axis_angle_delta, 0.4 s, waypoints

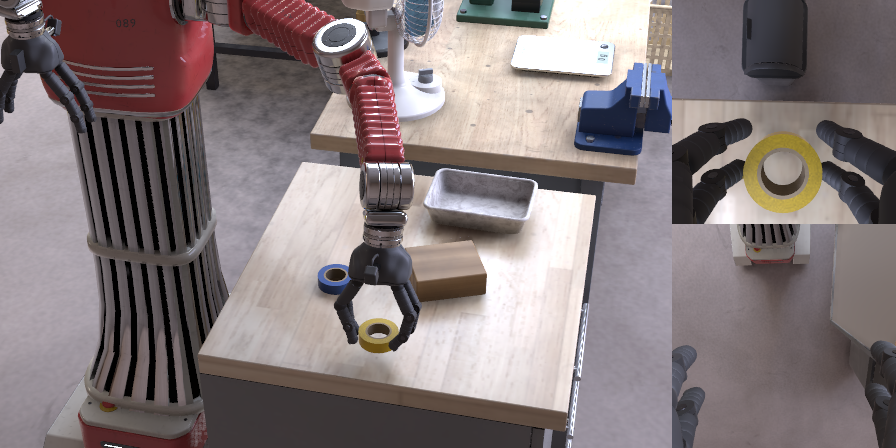R 467 72 291, 0 0 -100, 0 100 0, 126, tips 18 -74 147, 18 74 147, -18 74 147, -18 -74 147. L 615 661 57, 31 0 -95, 0 -100 0, 47, tips 18 31 146, 18 -32 146, -18 -37 147, -18 36 147. Camera 1896 964 1171, -79 -22 -57, -25 97 -3

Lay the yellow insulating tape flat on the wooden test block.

right position: -0.1 0.0 0.0; rotation: 0.05 -1.00 0.06 0.1
left position: -6.6 2.1 4.5; rotation: 0.95 -0.13 0.30 0.2; gripper: 4.7; thumb: 0.0 0.1 0.1; index: 0.0 0.0 0.0; middle: 0.0 1.2 -0.2; ring: 0.0 -1.1 -0.2
